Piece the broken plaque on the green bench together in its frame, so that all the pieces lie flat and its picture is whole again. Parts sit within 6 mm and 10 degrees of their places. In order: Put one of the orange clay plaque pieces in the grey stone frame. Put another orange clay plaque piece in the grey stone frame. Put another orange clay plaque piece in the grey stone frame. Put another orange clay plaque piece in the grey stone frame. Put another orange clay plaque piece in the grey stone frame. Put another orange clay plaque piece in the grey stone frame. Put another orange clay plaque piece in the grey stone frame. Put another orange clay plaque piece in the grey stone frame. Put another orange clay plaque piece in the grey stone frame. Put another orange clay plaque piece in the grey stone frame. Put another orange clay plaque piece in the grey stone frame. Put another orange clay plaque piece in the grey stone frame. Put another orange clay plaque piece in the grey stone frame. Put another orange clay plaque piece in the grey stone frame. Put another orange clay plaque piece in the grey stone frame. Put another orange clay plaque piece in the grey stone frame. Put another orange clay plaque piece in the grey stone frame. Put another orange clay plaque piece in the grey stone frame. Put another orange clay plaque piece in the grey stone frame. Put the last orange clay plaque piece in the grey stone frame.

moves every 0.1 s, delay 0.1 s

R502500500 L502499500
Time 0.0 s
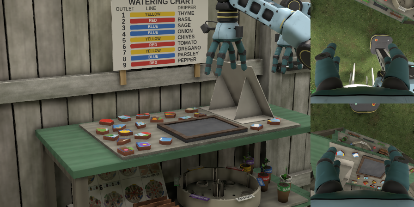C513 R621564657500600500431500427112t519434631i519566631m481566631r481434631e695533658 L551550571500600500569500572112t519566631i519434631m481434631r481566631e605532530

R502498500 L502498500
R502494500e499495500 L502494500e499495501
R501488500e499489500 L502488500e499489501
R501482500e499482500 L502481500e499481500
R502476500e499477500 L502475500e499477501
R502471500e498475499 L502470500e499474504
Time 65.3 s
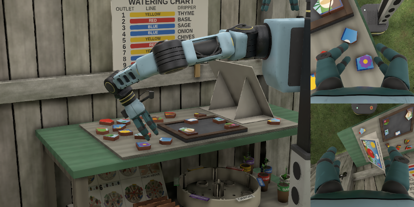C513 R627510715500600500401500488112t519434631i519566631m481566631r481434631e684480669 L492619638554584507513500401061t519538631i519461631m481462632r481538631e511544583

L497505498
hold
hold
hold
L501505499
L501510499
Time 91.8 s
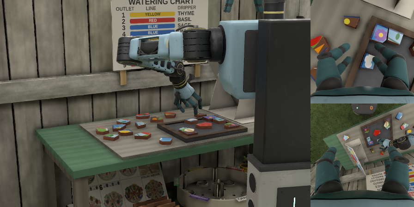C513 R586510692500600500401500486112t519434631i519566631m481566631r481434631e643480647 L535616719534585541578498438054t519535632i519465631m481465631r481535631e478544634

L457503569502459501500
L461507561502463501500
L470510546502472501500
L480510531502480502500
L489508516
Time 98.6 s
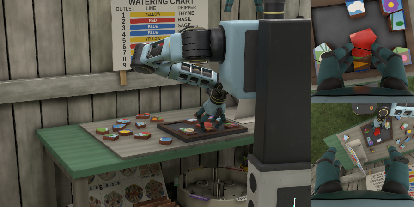C513 R586510692500600500401500486112t519434631i519566631m481566631r481434631e643480647 L552624680483585550594500533038t519527631i519473631m481471631r481529631e490552644

Lm500509497r500491497
Lm500508498r500492498
Lm500507498r500493498
Lm500505498r500495499
Lm500504499r500496499
Lm500503499r500497499
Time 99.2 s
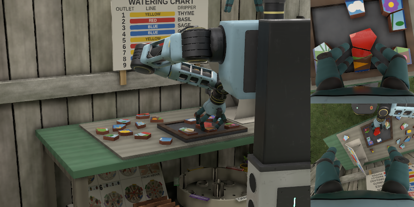C513 R586510692500600500401500486112t519434631i519566631m481566631r481434631e643480647 L552624680483585550594500533057t519537631i519464631m481470630r481530630e490552644

Lm500502500r500499500
Lm500501500r500499500
Lm500499500r500501500
Lm500498500r500502500
Lm500497500r500503500
Lm500496501r500504501
L501497499m500496501r500504501
L501494499m500496501
L500489499r500502500
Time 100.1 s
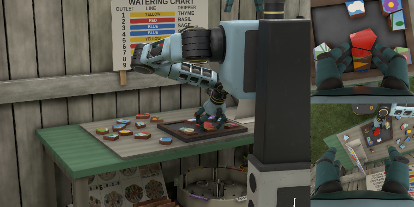C513 R586510692500600500401500486112t519434631i519566631m481566631r481434631e643480647 L552624680483585550594500533057t519537631i519464631m481465631r481535631e490552644

L500484500t500499500i500501500m500501500r500499500
L495482502t500495500i500505500m500505500r500495500
L486483505499500500500
L468488512498500500500t500495500i500505500m500505500r500495500
L448493521497500499500r500496499
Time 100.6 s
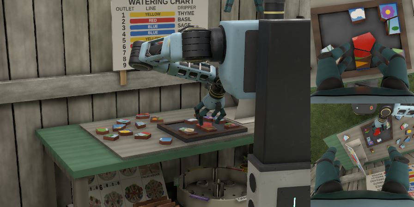C513 R586510692500600500401500486112t519434631i519566631m481566631r481434631e643480647 L551618681483585550594500533051t519533631i519467631m481467631r481533631e488549643

L433497527496499499500t500494499i500509498m500509498r500490498
L426499529496499499500t500497499i500505499m500505499r500495499
L424499529496499499500t500499500i500499500m500499500r500501500e471484460
L424499529496500498500t500502501i500497501m500497501r500504501e479487466
L424499529496500498500e485490473
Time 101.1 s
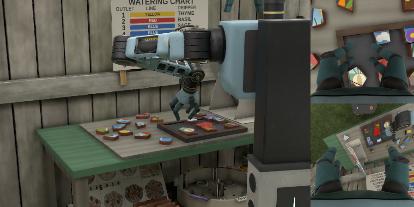C513 R586510692500600500401500486112t519434631i519566631m481566631r481434631e643479647 L520616693484589544594500533040t519529631i519472630m481472631r481527630e471541624

L425499530496500499500e490493481
L428502529497499499500e495496490
L433506526497499499500
L446509521
L462510515498500500500
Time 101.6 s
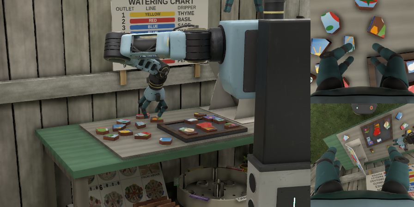C513 R586510692500600500401500486112t519434631i519566631m481566631r481434631e643480647 L492618705487591539594500534043t519530631i519470631m481470631r481529631e469539619

L479510508
L492508503
L498505500
L501502499
hold
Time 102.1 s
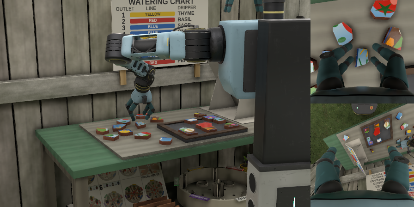C513 R586510692500600500401500486112t519434631i519566631m481566631r481434631e643480647 L481622709487592537594500534043t519530631i519470631m481470631r481529631e469541621

hold
hold
L502500499
L501504499
L501510499
L501512499
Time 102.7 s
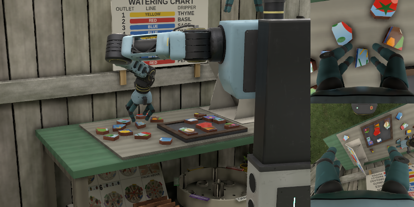C513 R586510692500600500401500486112t519434631i519566631m481566631r481434631e643480647 L481624709487592537594500534043t519530631i519470631m481470631r481529631e470541621

L501511499t500494500i500505500m500505500r500495500
L501508499
L501505499t500494500i500505500m500505500r500495500
Lt500498500i500502500m500502500r500498500
L501500499t500497499i500505499m500506499r500495499
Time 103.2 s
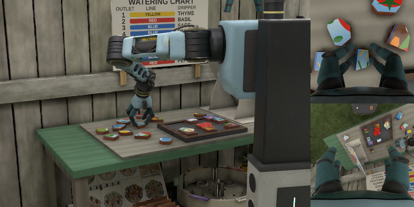C513 R586510692500600500401500486112t519434631i519566631m481566631r481434631e643480647 L481627709487592537594500534032t519524631i519475631m481474631r481525631e470543622

Lt500494498i500510497m500511497r500489497
L501499499t500490496i500515495m500517494r500483495
L501497499t500492497
L501494499t500496499i500506498m500515495r500485495
L501489499t500507503i500490504m500502500r500497500
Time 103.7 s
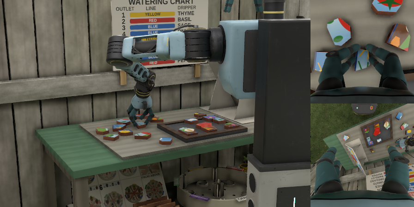C513 R586510692500600500401500486112t519434631i519566631m481566631r481434631e643480647 L481627709487592537594500534009t519514628i519489627m481477631r481524631e470543622

L503485498
L509481495500498500500m500503500r500496500
L519480489500496500500m500505500r500495500
L536479479500493500500r500494500
L551481470500491500500m500506499
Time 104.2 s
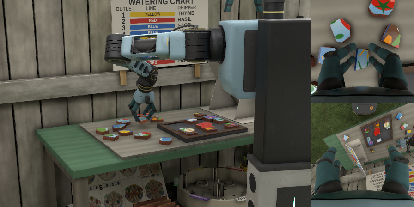C513 R586510692500600500401500486112t519434631i519566631m481566631r481434631e643480647 L485620707486592537593500536026t519521631i519479631m481475632r481525632e469541620

L561487464500489500500m500507499r500493499e501496503
L564493462499488500500r500493498e504498510
L561498464499488500500m500508499e508502517
L556500467499490500500m500508498r500492498e510504520
L543503474499492500500m500509498r500492498e510504519
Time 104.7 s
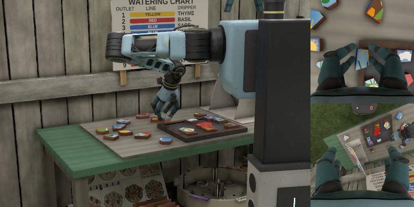C513 R586510692500600500401500486112t519434631i519566631m481566631r481434631e643480647 L511616691479592534585500552027t519522631i519478631m481475632r481524632e470540623

L530506482499495500500r500491497
L516507490500497500500m500510497
L508506495
L503504497m500511497r500490497
Lm500511497
